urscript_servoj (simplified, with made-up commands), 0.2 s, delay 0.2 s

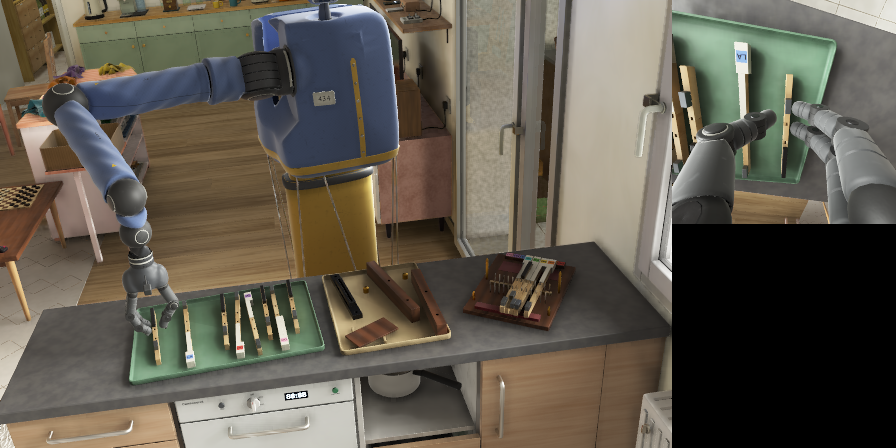R joints 116 79 -134 105 -71 -2 -156, 592 -662 100, 1 -2 -100, 1 -100 2, 19, tips 0 -21 177, 15 20 178, -15 20 178. Torso joints 858. Base. Camera 2219 -523 1131, -87 20 -45, 26 96 -8
servoj([2.0214, 1.3726, -2.3306, 1.8326, -1.2418, -0.0308, -2.7226])
rq_move(223)
set_thumb([0.000, -0.021, 0.177])
set_index([0.015, 0.020, 0.178])
set_middle([-0.015, 0.020, 0.178])
set_torso([0.858])
set_base([0.000, 0.000, 0.0000])

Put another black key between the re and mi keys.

servoj([1.8640, 1.3830, -2.2095, 1.8022, -1.2193, -0.0667, -2.7562])
set_thumb([0.000, -0.022, 0.177])
set_base([0.000, 0.000, -0.0009])
